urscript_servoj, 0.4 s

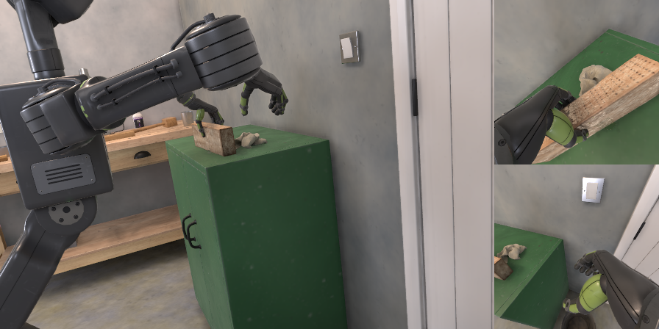R joints 105 41 -90 113 -106 54 -89, 488 -6 1073, -3 57 -82, 100 6 0, 65, tips 15 7 124, 21 87 126, 4 87 126, -13 86 121, -27 88 109. L joints 60 86 -53 101 78 -61 19, 473 473 968, 1 0 -100, -100 -5 -1, 43, tips 16 -17 124, 20 -75 125, 4 -75 125, -13 -75 122, -28 -75 109. Torso joints 377. Camera 111 -957 1172, 31 92 -23, 93 -35 -14
servoj([1.8301, 0.7093, -1.5785, 1.9739, -1.8507, 0.9400, -1.5580]) # right
rq_move(84) # right
set_thumb([0.015, 0.007, 0.124]) # right
set_index([0.021, 0.087, 0.126]) # right
set_middle([0.004, 0.087, 0.126]) # right
set_ring([-0.013, 0.086, 0.121]) # right
set_little([-0.027, 0.088, 0.109]) # right
servoj([1.0433, 1.5049, -0.9239, 1.7668, 1.3559, -1.0683, 0.3372]) # left
rq_move(141) # left
set_thumb([0.016, -0.017, 0.124]) # left
set_index([0.020, -0.075, 0.125]) # left
set_middle([0.004, -0.075, 0.125]) # left
set_ring([-0.013, -0.075, 0.122]) # left
set_little([-0.028, -0.075, 0.109]) # left
set_torso([0.377])

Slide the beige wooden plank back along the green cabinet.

rq_move(82) # right
set_ring([-0.013, 0.087, 0.121]) # right
set_little([-0.027, 0.089, 0.109]) # right
servoj([1.0443, 1.5043, -0.9228, 1.7668, 1.3540, -1.0696, 0.3422]) # left
rq_move(180) # left
set_thumb([0.018, -0.054, 0.112]) # left
set_index([0.020, -0.055, 0.120]) # left
set_middle([0.004, -0.062, 0.122]) # left
set_ring([-0.012, -0.069, 0.121]) # left
set_little([-0.027, -0.072, 0.109]) # left
